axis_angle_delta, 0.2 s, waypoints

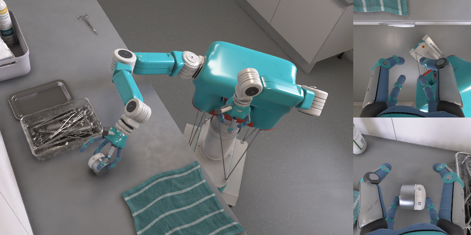R 668 -441 977, 72 -39 -57, -69 -43 -58, 100, tips 0 -61 124, 61 0 124, 0 52 124, -49 0 125. L 417 -40 1069, 0 0 -100, 0 -100 0, 46, tips 0 30 123, 30 0 123, 0 -30 123, -30 0 123. Camera 1190 -159 2030, -60 -6 -80, -27 95 13

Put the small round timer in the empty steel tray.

right position: -0.1 0.3 0.0; rotation: -0.73 0.35 0.59 3.4; gripper: 8.5; thumb: 0.0 0.0 0.0; index: 0.0 0.0 0.0; middle: 0.0 -0.8 0.0; ring: 0.9 0.0 0.0
left position: 0.0 0.0 0.0; rotation: -0.15 -0.99 0.06 0.1; gripper: 4.6; thumb: 0.0 0.0 0.0; index: 0.0 0.0 0.0; middle: 0.0 0.0 0.0; ring: 0.0 0.0 0.0
